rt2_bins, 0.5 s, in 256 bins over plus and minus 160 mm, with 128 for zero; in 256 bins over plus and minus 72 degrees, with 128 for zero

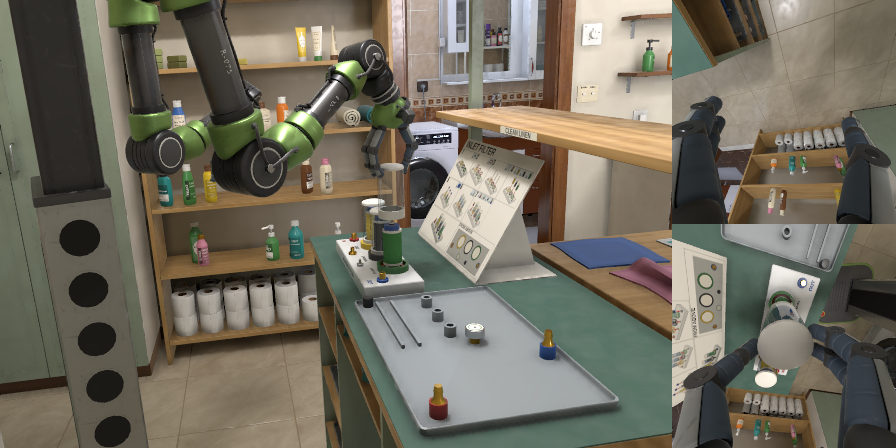R 513 -95 1122, -4 0 -100, -100 -4 4, 50, tips 0 -33 145, 12 34 147, -12 34 147. L 344 461 1051, 17 10 -98, -78 62 -7, 126, tips 0 75 145, 12 -74 147, -12 -74 147. Base. Camera -161 -1171 1345, 43 86 -26, 89 -46 -5

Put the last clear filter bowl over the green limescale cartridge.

0 128 128 83 127 129 128 184 128 128 128 128 128 128 128 128 128 128 128 128 128 128 128 0 128 128 128 128 128 128 128 128 128 128 128 128
